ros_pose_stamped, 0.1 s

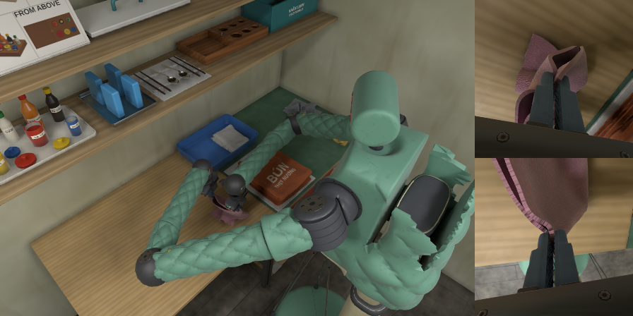R 517 80 146, 6 -17 -98, 12 -98 18, 4. L 665 98 147, -2 -18 -98, 14 -97 18, 4. Base. Camera -99 831 1440, 45 -55 -71, -77 -64 0
right_pose: {position: {x: 0.5169, y: 0.0796, z: 0.1461}, orientation: {x: 0.994, y: 0.060, z: 0.023, w: 0.087}}
right_gripper: {position: 0.0042}
left_pose: {position: {x: 0.6645, y: 0.0981, z: 0.1466}, orientation: {x: 0.993, y: 0.070, z: -0.019, w: 0.090}}
left_gripper: {position: 0.0043}
base: {forward: 0.0000, left: 0.0000, turn_left: 0.000}

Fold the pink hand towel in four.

right_pose: {position: {x: 0.5213, y: 0.0628, z: 0.1747}, orientation: {x: 0.986, y: 0.130, z: 0.022, w: 0.106}}
right_gripper: {position: 0.0041}
left_pose: {position: {x: 0.6682, y: 0.1020, z: 0.1749}, orientation: {x: 0.984, y: 0.138, z: 0.000, w: 0.109}}
left_gripper: {position: 0.0015}
base: {forward: 0.0000, left: 0.0002, turn_left: 0.000}
